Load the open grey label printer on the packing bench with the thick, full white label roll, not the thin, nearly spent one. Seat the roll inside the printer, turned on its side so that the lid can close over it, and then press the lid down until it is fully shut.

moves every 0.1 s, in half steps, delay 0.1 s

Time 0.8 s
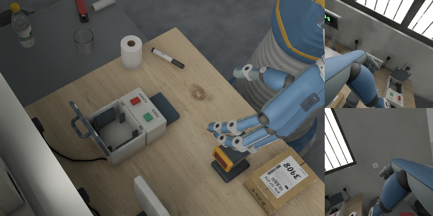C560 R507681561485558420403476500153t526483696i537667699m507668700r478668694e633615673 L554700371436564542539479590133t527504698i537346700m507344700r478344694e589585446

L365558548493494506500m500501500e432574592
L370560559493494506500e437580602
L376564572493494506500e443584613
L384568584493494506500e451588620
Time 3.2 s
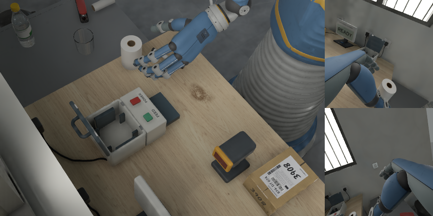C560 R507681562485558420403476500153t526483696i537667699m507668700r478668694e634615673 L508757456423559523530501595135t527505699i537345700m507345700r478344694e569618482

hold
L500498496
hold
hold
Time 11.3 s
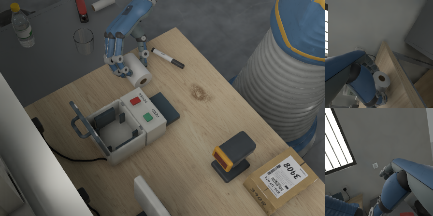C560 R507681562485558419403476500153t526483696i537667699m507668700r478668694e634615673 L493777450523577441579521558080t527480698i537375700m507374700r478380694e561637484

L503456499500504500500t500523500i500476500m500477499r500472500e510476502
L504434500500508500500t500522500i500482500m500477500r500478499
L507418498498518499500i500488500r500484499e523438492
L509404499496526499500i500491500r500491500e526420472
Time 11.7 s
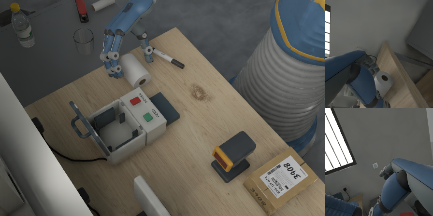C560 R507681562486557419403476500153t526483696i537667699m507668700r478668694e634615673 L493771450522577440580521556137t527508698i537347700m507344700r478346694e564630485

L510410497493534497500e528424472
L510432497493540495500t500499500e527436485
L510460497491544495500e521456491
L512482496491546495500e510472480
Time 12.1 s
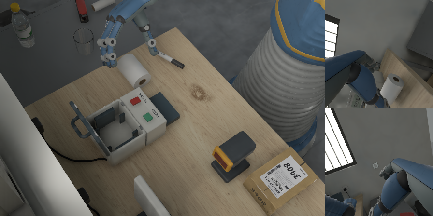C560 R507681562486557419403476500153t526483696i537667699m507668700r478668694e634615673 L493759450512576436588522543145t527511698i537340700m507340700r478339694e568619482

L513494494491548495500e501482475
L516500493491548495500e502486477
L516500493491548495500
L516502493491548495500
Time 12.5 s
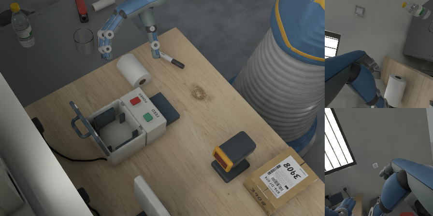C560 R507681562486557419403476500153t526483696i537667699m507668700r478668694e633615673 L494757449497572431596521518144t527510698i537340700m507340700r478339694e571614480

L516502491491548495500
L516502491493548495500
L516502491493548495500
L517504489493548495500
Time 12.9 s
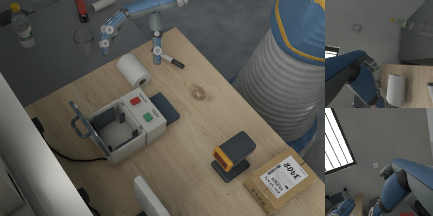C560 R507681562485557419403476500153t526483696i537667699m507668700r478668694e634615673 L495757448478569431598518488144t527510698i537340700m507340700r478339694e572610477

L515504489493548495500
L515504489491546495500
L513502488491546495500
L513500488491548495500
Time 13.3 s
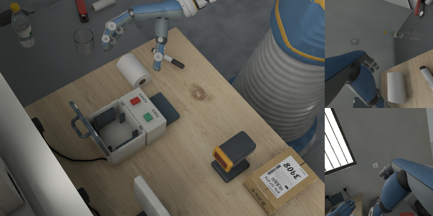C560 R507681562485557419403476500153t526483696i537667699m507668700r478668694e634615673 L496758448464567435592516465144t527510698i537340700m507340700r478339694e572609473

L514500486491548495500
L512500485493548495500
L512502485493544497500
L511506487493540495500
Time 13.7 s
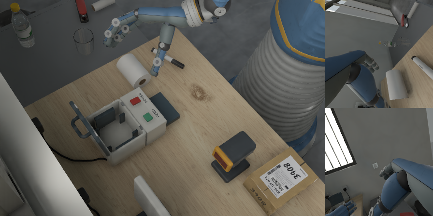C560 R507681562485557419403476500153t526483696i537667699m507668700r478668694e634615673 L497758447448565444579511439144t527510698i537340700m507340700r478339694e570608461

L509512488494534498500
L505520491494526498500
L505522493496518499500
hold
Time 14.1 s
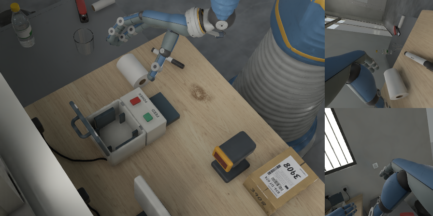C560 R507681562485558420403476500153t526483696i537667699m507668700r478668694e634615673 L497760446440564453566508426144t527510698i537340700m507340700r478339694e568610455

L503508497
hold
hold
hold
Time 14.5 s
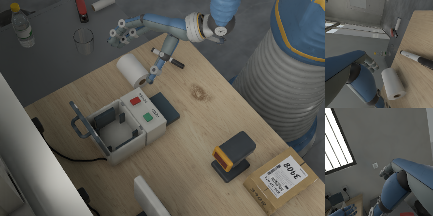C560 R507681562485558420403476500153t526483696i537667699m507668700r478668694e634615673 L497762446438564454564507424144t527510698i537340700m507340700r478339694e567611454

hold
hold
hold
L502498501
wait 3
L501508498t500496500i500503500m500504500r500504500
L499518497t500489500i500511500m500512500r500511500e483524489
L498526495t500489500r500511500e477532487
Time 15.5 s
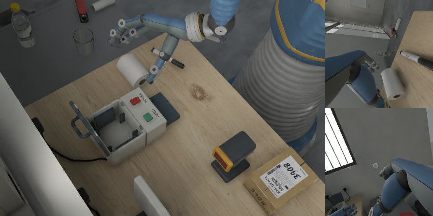C560 R507681562485558420403476500153t526483696i537667699m507668700r478668694e634615673 L497762446439564454564507424142t527509698i537341700m507341700r478340694e567611455

L496526494502502501500t499490500i500510500m500512500r500511500e478532485
L498520495t499490500i500510500m500512500r500512500
Lt500490500i500510500m500512500r500512500
Lt500491500i500509500m500512500r500512500
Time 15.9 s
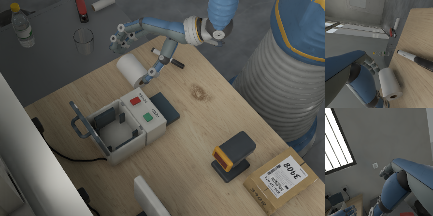C560 R507681562485558420403476500153t526483696i537667699m507668700r478668694e634615673 L496766446438564454564507424112t526495698i537356700m507357700r478356694e564615453

Lt500503500i500510500m500511500r500512500
Li500498500m500505500r500505500
Lt500501500i500498500m500499500r500502500
Lt501486500i500504500m500501500
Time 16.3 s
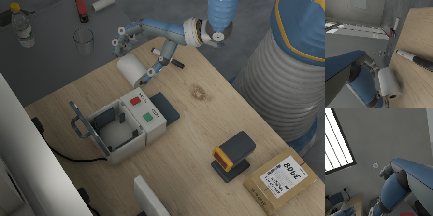C560 R507681562485558420403476500153t526483696i537667699m507668700r478668694e634615673 L496767446438564455564507423099t526493698i537364700m507371700r478370694e564616453

Lt501474499i500513500m500505499
Lt502466497i500517499m500509498
Lt502471498i500518499
Lt502469497i499525498m500507499r500504500
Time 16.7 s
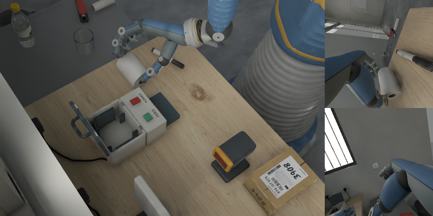C560 R507681562485558420403476500153t526483696i537667699m507668700r478668694e634615673 L496767446438564455564508423091t526485698i537361700m507375699r478370694e564616452

Li499528498m500506500r500506500
L503492499
L501476496
L502450494
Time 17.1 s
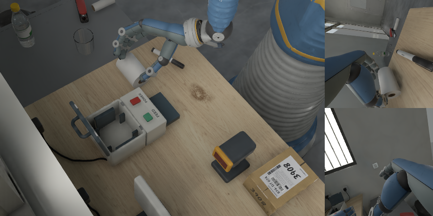C560 R507681562485558420403476500153t526483696i537667699m507668700r478668694e634615673 L496767446438564455564508423086t525483698i537360700m507383698r478375694e564616452

L499416491t503472497i499526498
L501386487t503474497i499524499m500499500
L499364476t503475498i499523499e587384476
L496356460t503477498i498522499e598382459
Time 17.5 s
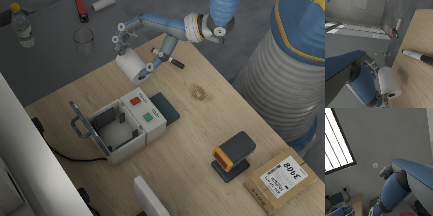C560 R507681562486558419403476500153t526483696i537667699m507668700r478668694e634615673 L496758445438564455564507423085t526483698i538360700m507383698r478376694e569607452

L490368427m500499500
L485394395t502478498
L481430366502498501500i499523499
L478462348
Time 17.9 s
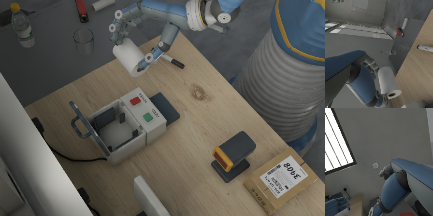C560 R507681562485557419403476500153t526483696i537667699m507668700r478668694e634615673 L495738437438564455563507423086t527483698i537360700m507382698r478376694e584590444

L477484339e516512358
L478494335e513524361
L478498335e516530365
L481498340
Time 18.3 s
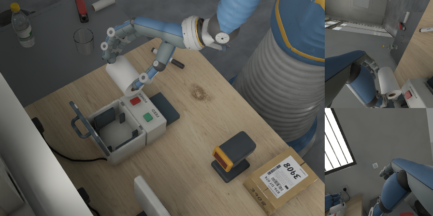C560 R507681562485558420403476500153t526483696i537667699m507668700r478668694e633615673 L491734414438565456563508423087t527483698i537361700m507382698r478376694e590589422

L481506355
L482516375
L483526412
L485532445
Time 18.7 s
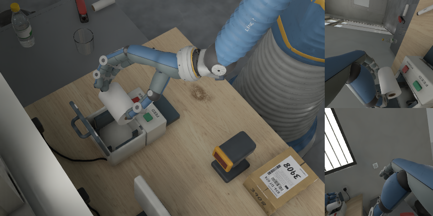C560 R507681561485558420403476500153t526483696i537667699m507668700r478668694e634615673 L487736389438565456563508423087t527483698i537361700m507382698r478376694e593595400

L490524475
hold
hold
hold
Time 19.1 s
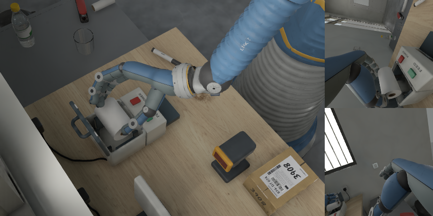C560 R507681561485558420403476500153t526483696i537667699m507668700r478668694e634615673 L485741384438565456564508423087t527483698i537360700m507382698r478376694e591598398

hold
L504496501
hold
hold
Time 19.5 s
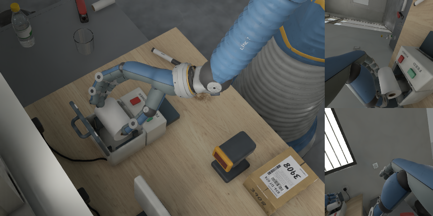C560 R507681561485558420403476500153t526483696i537667699m507668700r478668694e633615673 L485741384438565455564508424087t527483698i537360700m507382698r478376694e591599399

L502494505
L504492506
hold
hold
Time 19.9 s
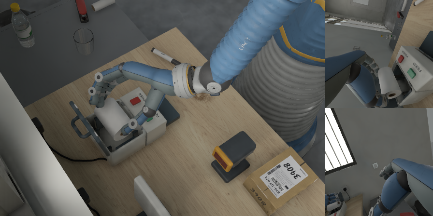C560 R507681561485558420403476500153t526483696i537667699m507668700r478668694e634615673 L485741384438565455564508424087t527483698i537360700m507382698r478376694e591598399

L503494503
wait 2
L503506503
L504516501502502501500
L504526501
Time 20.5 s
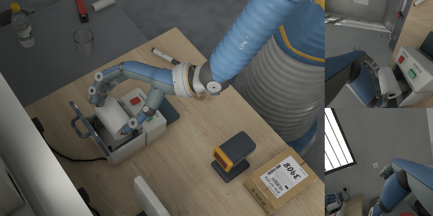C560 R507681561485558420403476500153t526483696i537667699m507668700r478668694e634615673 L485741384438565455564508424087t527483698i537360700m507382698r478376694e590598399

L504528501
L504528501
L505530504
L503528503
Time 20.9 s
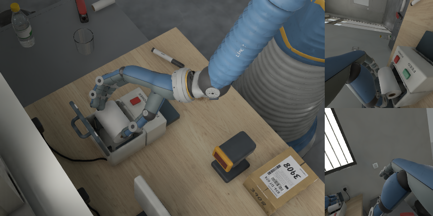C560 R507681561485558420403476500153t526483696i537667699m507668700r478668694e634615673 L485746384438565456563509423087t527483698i537361700m507382698r478376694e588602397

L503528503
L504528501
L504528501
L504528501
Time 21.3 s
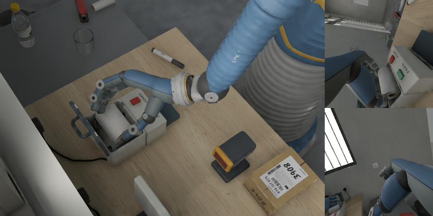C560 R507681561485558420403476500153t526483696i537667699m507668700r478668694e634615673 L485752384438565456563509423087t527483698i537361700m507382698r478376694e584607397

L504524501e479532494
L503516503e483526495
Le488518498
hold
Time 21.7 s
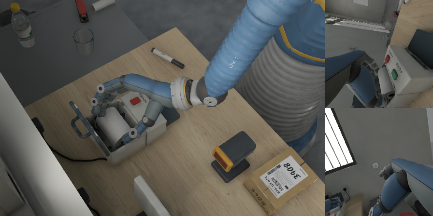C560 R507681561485558420403476500153t526483696i537667699m507668700r478668694e634615673 L485756384438565456564509423087t527483698i537361700m507382698r478376694e582610396

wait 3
L502498501t502483499i499518499
L502500501t501494500i500506500
Lt500501500i500499500m500499500r500499500
L504500501t500502500i500498500m500498500r500497500
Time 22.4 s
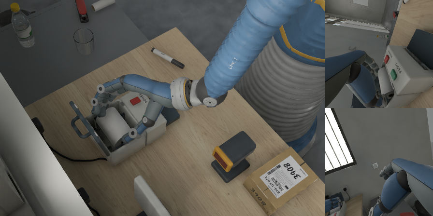C560 R507681561485558420403476500153t526483696i537667699m507668700r478668694e634615673 L485756384438565456563509423088t526484698i538360700m507382698r478376694e582611396

Lt501503500i500497500m500496500r500496500
L504496501t501504500i500496500m500495500r500495500
L504486501t501511500i500490500m500480501r500483500
L504474501t501512500i499494500m500480501
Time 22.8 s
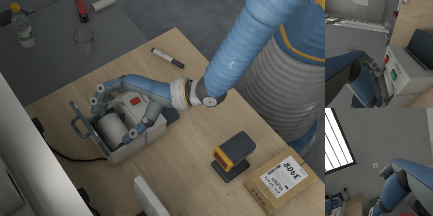C560 R507681561485558420403476500153t526483696i537667699m507668700r478668694e633615673 L485756385438565456563508423093t526486698i538356700m507378698r478372694e582611396

L504464501i499499500m500485501
L504462501t500501500i500504500
L504470501t500497500i500506500
Li500505500
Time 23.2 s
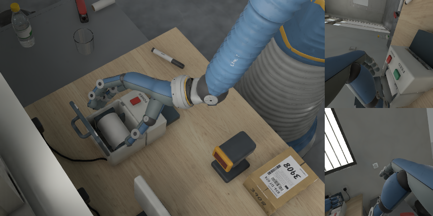C560 R507681561485558420403476500153t526483696i537667699m507668700r478668694e633615673 L486753384438565456563509423115t526496698i537353700m507358700r478356694e584607396

hold
hold
Lt500499500
hold
hold
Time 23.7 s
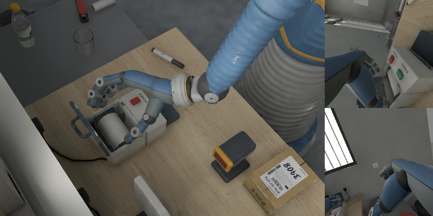C560 R507681561485558420403476500153t526483696i537667699m507668700r478668694e633615673 L485751384438565456563509423111t527494698i537357700m507357700r478356694e585606396

Lm500499500
hold
L502494501
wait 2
L501474503t500493500i500508500m500508500r500508500
L499450502498500499500t500489500i500512500m500512500r500512500
L495416502t500489500i500511500m500511500r500511500e533450521
L491390501496500499500t500497500i500505500m500505500r500505500e548434525
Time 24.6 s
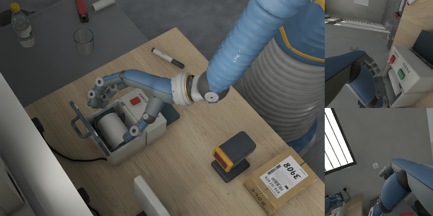C560 R507681561485558420403476500153t526483696i537667699m507668700r478668694e634615673 L485749384438565456563509423098t527488698i537364700m507364700r478364694e586605397

L478372491t500498500i500502500m500502500e559432519
L461366478496498499500t500501500e562442507
L438378456t500494500i500504500m500502500e549468485
L416402439t500499500i500501500m500501500
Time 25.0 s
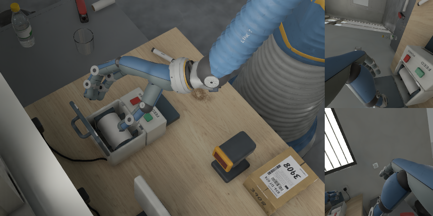C560 R507681562485558420403476500153t526483696i537667699m507668700r478668694e633615673 L481730383438565455563507423088t527483698i537370700m507370700r478369694e598592399

L405444429t500493500i500504500m500502500
L402482426t499500500i500498500m500499500
L418516436500500504500
L443534454
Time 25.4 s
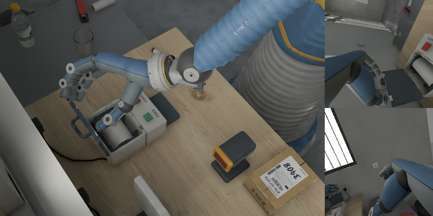C560 R507681562485558420403476500153t526483696i537667699m507668700r478668694e633615673 L469722374440565454564505423081t527478698i537373700m507371700r478369694e599595393

L489536489
L530526522
L565516549501500503500
L582512560500500500500
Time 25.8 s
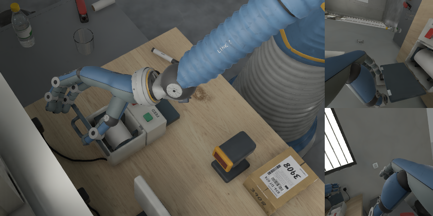C560 R507681561485558420403476500153t526483696i537667699m507668700r478668694e634615673 L463727369439565454564506423084t526480698i537370700m507370700r478369694e595601389

L589522565501500496500t502501500
L587536564
L582548560502500494500
L579556556502500494500
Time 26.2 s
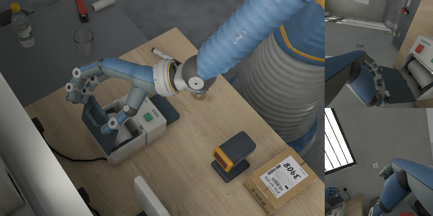C560 R507681562485558420403476500153t526483696i537667699m507668700r478668694e634615673 L475729378439565455564507423085t526480698i537370700m507370700r478369694e596596395

L575564555503500493500
L570570551
L560572545502500494500e460532510
L550574537502500494500e456540502
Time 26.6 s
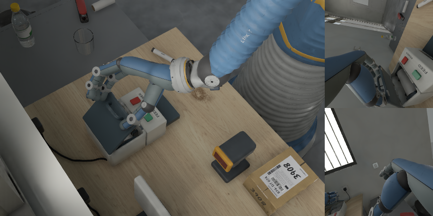C560 R507681561486558420403476500153t526483696i537667699m507668700r478668694e633615673 L486738386440567456564507424085t527480698i537370700m507370700r478369694e593596400

L537566527e461542496
L525556518e463540496
L517542511503502497500e469534497
L512534507e474530496
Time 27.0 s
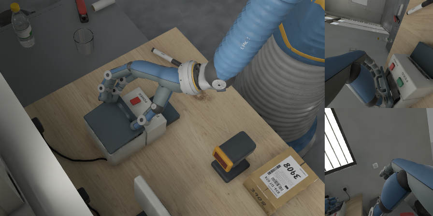C560 R507681561485558420403476500153t526483696i537667699m507668700r478668694e633615673 L492750391442568456564506424085t527481698i537370700m507370700r478369694e587602400

L509526505e475528497
L507524505501500498500e477526498
L507522503
hold
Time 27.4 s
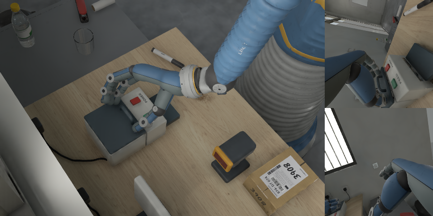C560 R507681562485558420403476500153t526483696i537667699m507668700r478668694e633615673 L493754391441569457564507423085t525481698i536370700m507370700r478369694e585604399

Li503499500
Lt504499500
L504514500t505499500
Lt506499500i504499501
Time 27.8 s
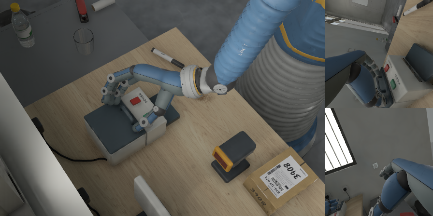C560 R507681562485558420403476500153t526483696i537667699m507668700r478668694e633615673 L493754392441568457564507424086t523482698i535371699m507370700r478369694e585605399

L504510500t506503500i504494501m500496500r500496500
L509494504t507513500i505483500m500487500r500488500
L514472508t508523500i506471499m500480500r500480500
L530440518t509529500i505468498m500476500r500479499
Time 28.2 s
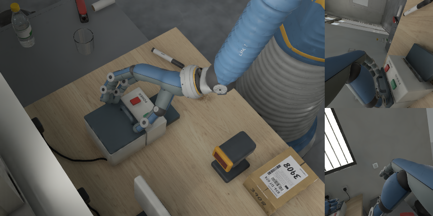C560 R507681562485558420403476500153t526483696i537667699m507668700r478668694e633615673 L493753392441568457564507424101t524487698i537361700m507361700r478360694e585605399

L542410529t509529497i501474497m500476499r500480499
L565392547t498516497i497492500
L586392561t494506499i496502502m500492500r500491500
L592406566t494499500i497502501r500494500
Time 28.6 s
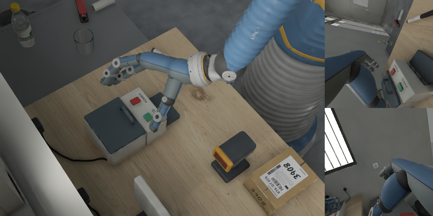C560 R507681561486558420403476500153t526483696i537667699m507668700r478668694e634615673 L501740397442569457564507423154t529520695i538333699m507333699r478335693e595591405

L589420565t497498501
L572438552
L555454541
L536472525
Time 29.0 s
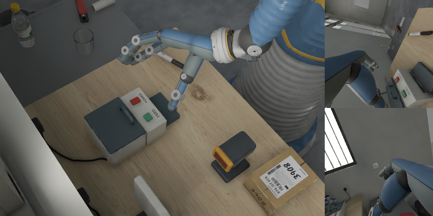C560 R507681562486558420403476500153t526483696i537667699m507668700r478668694e633614673 L513730406442569457564506424154t527518696i537333698m507332700r478332693e605580413

L521484512
hold
hold
hold
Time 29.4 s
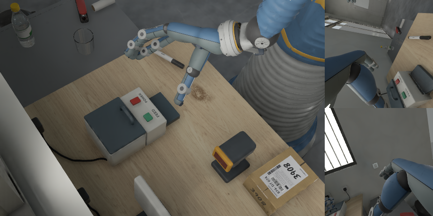C560 R507681562485558420403476500153t526483696i537667699m507668700r478668694e633615673 L515728408442569457564506424154t527518696i537333698m507332700r478332693e607578415

hold
hold
hold
hold
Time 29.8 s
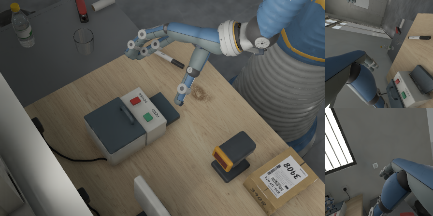C560 R507681562485558420403476500153t526483696i537667699m507668700r478668694e633615673 L515728408442569457564506424154t527518696i537333698m507332700r478332693e607578415

hold
hold
hold
hold
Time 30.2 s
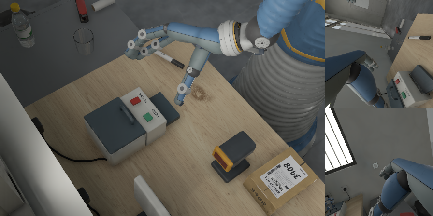C560 R507681562485558420403476500153t526483696i537667699m507668700r478668694e633615673 L515728408442569457564506424154t527518696i537333698m507332700r478332693e607578415

done
